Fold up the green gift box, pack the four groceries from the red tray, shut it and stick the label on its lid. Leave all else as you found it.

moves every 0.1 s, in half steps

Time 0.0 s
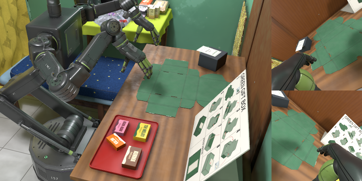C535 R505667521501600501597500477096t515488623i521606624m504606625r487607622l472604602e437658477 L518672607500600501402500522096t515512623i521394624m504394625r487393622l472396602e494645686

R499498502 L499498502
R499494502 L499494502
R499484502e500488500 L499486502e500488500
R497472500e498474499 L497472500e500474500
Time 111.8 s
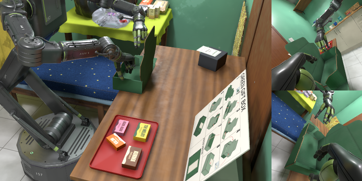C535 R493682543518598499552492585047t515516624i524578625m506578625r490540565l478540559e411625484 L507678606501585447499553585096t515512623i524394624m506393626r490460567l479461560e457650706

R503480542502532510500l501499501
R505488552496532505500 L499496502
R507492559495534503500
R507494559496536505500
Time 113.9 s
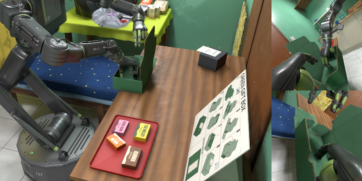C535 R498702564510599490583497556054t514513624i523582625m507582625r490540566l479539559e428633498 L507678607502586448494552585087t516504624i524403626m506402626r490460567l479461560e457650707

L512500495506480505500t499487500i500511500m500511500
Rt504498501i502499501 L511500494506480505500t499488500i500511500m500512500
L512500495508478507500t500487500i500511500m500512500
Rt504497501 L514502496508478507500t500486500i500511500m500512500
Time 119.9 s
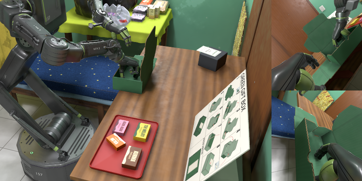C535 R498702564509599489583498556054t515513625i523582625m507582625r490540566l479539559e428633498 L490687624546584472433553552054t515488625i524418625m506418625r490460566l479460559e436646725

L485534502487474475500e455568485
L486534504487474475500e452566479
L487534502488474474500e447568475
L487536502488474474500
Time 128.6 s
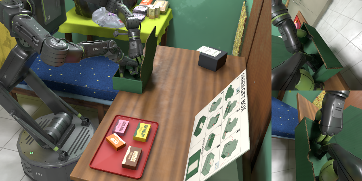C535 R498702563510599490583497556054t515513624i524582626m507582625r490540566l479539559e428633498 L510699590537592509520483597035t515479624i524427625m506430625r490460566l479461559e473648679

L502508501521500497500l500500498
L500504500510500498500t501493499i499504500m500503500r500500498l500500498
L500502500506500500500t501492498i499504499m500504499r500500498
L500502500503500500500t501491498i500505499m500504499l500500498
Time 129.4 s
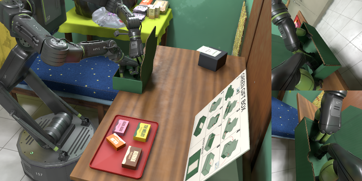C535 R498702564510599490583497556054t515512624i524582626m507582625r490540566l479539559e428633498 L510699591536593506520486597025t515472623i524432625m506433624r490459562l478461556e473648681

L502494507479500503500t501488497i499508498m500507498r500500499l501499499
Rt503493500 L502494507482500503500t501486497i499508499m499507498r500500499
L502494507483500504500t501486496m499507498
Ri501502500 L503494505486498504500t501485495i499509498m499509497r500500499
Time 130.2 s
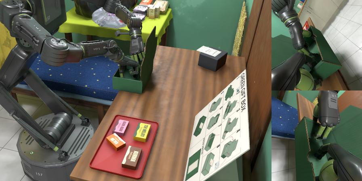C535 R498702564510599490583497556054t515512624i524582625m507582625r490540566l479539559e428633498 L511698592533594488520505598019t515468624i524435625m507435625r490458560l479460554e469651688

Lt502480493
L502496501500500500500t502479492i498513496m499514494r500500499
Lt502477492l500500499
L503494503497500500500t502476491i498514496
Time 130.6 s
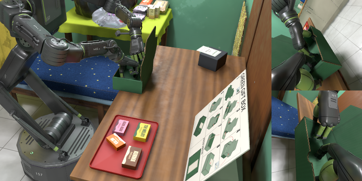C535 R498702564509599490583498556054t515512624i524582625m507582625r490540566l479539559e428633498 L511698592532594488520506598018t515468624i524435625m506436625r490458559l478460554e469651688

L505492504490498502500t502475490i498514495m499515493
L503490505483498504500
L503490505479498503500t503473489i497516495m499517493r500500499l500499499
Ri501502501 L505490504482498503500t503472488i498515495
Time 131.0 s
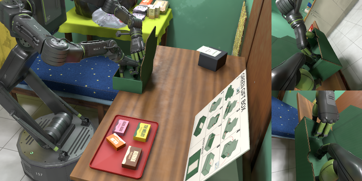C535 R498702564509599490583498556054t515512624i524582625m507582625r490540566l479539559e428633498 L511698592530593478520516597015t515467623i523438625m506437625r490458559l478460553e466653691

L505490504t503470487i498515495m500517492r500500499
Lt504469486i498515494m499518491r500500499
L503490503498500499500t504468485i497516494m499519490
Lt504467485i497516494m498520490r500500499
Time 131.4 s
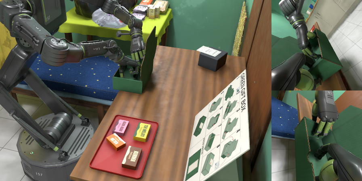C535 R498702564510599490583497556054t515512625i523582626m507582625r490540566l479539559e428633498 L511698592530592475520520596011t515466624i523441625m506439625r490457558l478459552e465653692

Rt503493500 Lt504466484i497516494
Lt504464483i497516494m500520490l501500499
L504492501t504463482m504519490r500500499
Ri502503500 Lt504462480m505518490
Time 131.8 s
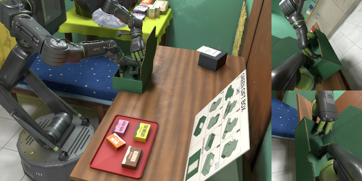C535 R498702564510599490583497556055t515512624i523582626m507582625r490540566l479539559e428633498 L511697593530592475520520596006t515465624i522445624m504443624r490456558l479459552e465653692

hold
L501492498t503460478i499515493m498519489r500501498
L501488498496498502500
L501486498
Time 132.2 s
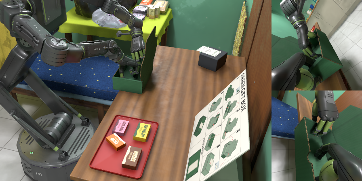C535 R498702564510599490583497556055t515511624i524581625m507582625r490540566l479539559e428633498 L511697593529592474520521596004t516464624i525446623m507444624r490457557l479459551e465653692

Rt503494500 L501484498i496513494m498519489l500499499
L500482500497500500500
Rt503495501
hold
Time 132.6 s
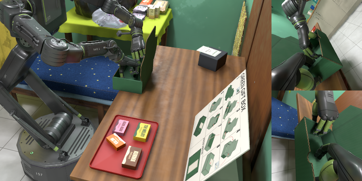C535 R499702564510599491583497556055t515511624i524581625m507582625r490540566l479539559e427633498 L511697593529592473520522596004t516463624i524446624m506443624r490457556l478458551e465653692

Ri501504501
hold
Rt503495500
hold
L500492500501498498500t500468484i497509496m499516491
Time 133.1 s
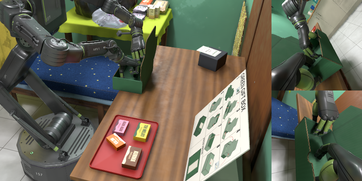C535 R498702564510599491583497556055t515512624i524581625m507582625r490540566l479539559e427633498 L511697593529592473520522596004t516463624i524446624m506443624r490457556l478458550e465653692

Rt503496500 L498498499504498498500t499474489i498506498m499514493
Rt503496501i502504501 L498502499507500498500t498479492i498504499m498512495e510490495
L498506499508500499500t498482493i499503499m497510495
L497512500508500499500t498484494i499502499m498509495
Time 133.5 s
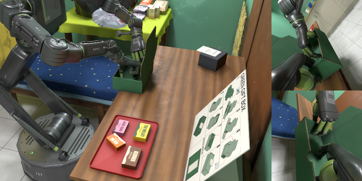C535 R498702563510599490583497556054t515513624i524582626m507582625r490540566l479539559e427633498 L511697593531592477520517597005t515464624i523445624m506443625r490457556l478458550e466652691

L499518502508500499500t498485495i500501500
L499524502508500499500t498487496m499508496
L499530502510500501500t498488496i500501500
Rt503493500 L500534503
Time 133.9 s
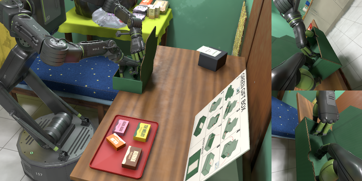C535 R498702563510599490583497556054t515514624i523583626m507582625r490540566l479539559e428633498 L511698593533593481520513597005t515464624i524444625m506443624r490457555l478458550e467652690

Ri502502500 L499540504509500502500t498489496
Ri502501500 L499544504509500502500t502488496i499503498m500505498
L500546506
Rt504492501 L499548507509500505500
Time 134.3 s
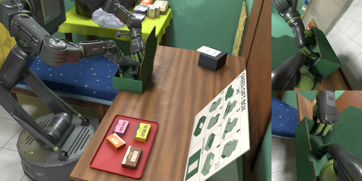C535 R498702563511599490583497556054t514514624i523584626m507582625r490540566l479539559e427634498 L511698593534592482520512597005t515464624i523445624m506443624r490457555l478458550e467652690

Ri502500500 Lt501489496
Rt504491501 Lt501489497
Ri502499500
Lt501490497
L500542506t500495499i500501500m500502500
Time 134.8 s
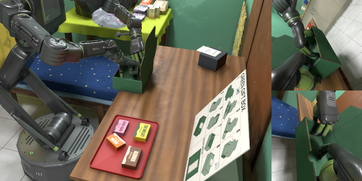C535 R498702564510599490583497556054t514513624i524583625m507582625r490540566l479539559e428633498 L512698593535592482520511597005t515464624i523445624m506443624r490457555l478458550e467652690

Rt505491500i502498500 L499534504509500505500t500500499i500499500m500499500r500500501
L500524503510502506500t500502500i500498500m500498500r500500501
Rt505491500 L502516501510502506500t500504500i500496500m500496500
Ri501498501 L501506498t500507500i500493500m500492500r500502503l500502502
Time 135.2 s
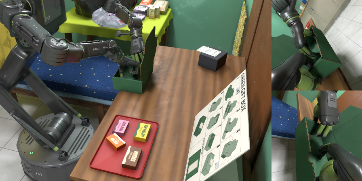C535 R498702564510599490583497556055t514512624i525582625m507582625r490540566l479539559e428633498 L512698592534593485521508598010t515467624i523442624m506441625r490457555l478458550e468651688

L498498499506500502500t500504500i500495501m500496500r500502507l501503503
L496474499505498507500t500512500i500487501m500488500r500501505l500502505
Rt505494501i500500501 L494446500502492515500t500512500i500486501m500488500r500501503
L496436505501486523500r500500502l500499504
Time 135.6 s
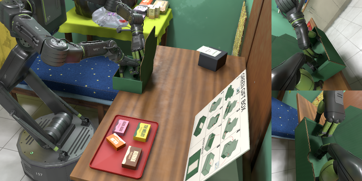C535 R499702564510599491583497556055t514511624i525581625m507582625r490540566l479539559e428633498 L512692592529595488517507598034t515477624i523429625m506428625r490459561l478461555e470648688

L496444510500480527500t500506500
Rt505494501i500500501 L500454521500476524500r500500502l500500502
L504464538501472520500r500500502l500500502
L508472555503468518500i500499500e490472542
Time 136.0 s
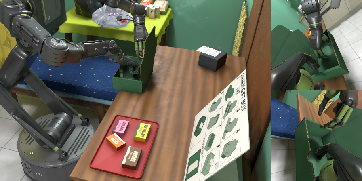C535 R498702564510599491582497557055t514512624i524581626m507582625r490540566l479539559e428633498 L511681598513599492498508600044t515483624i523424625m506424625r490459563l478460558e471643691

L509478566504466514500r500500502
L512480572505466512500l501501501
Rt505494500i500501500 L513482570505466512500
L520484560506464511500r500501501
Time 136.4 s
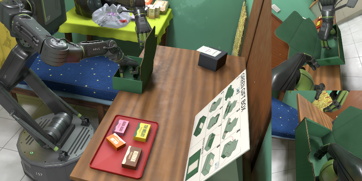C535 R498702564510599490582497557055t514512625i524581626m507582625r490540566l479539559e427633498 L513677613505600497472504596045t515483624i523423625m506424625r490459565l479461559e467638702

L529486546505464510500
L547490522505466507500
Rt506495501 L568494498506468505500
L578496478506468505500
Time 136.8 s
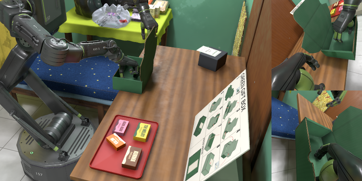C535 R498702564511599490582497557055t514512624i524582626m507582625r490540566l479539559e427633498 L523675620499600501447498585045t515484624i523423625m506424625r490460566l479461560e468636700

Ri500501500 L580498469506468502500
L570498460507476504500
L550498448509486505500
L521498433509492505500e532484424
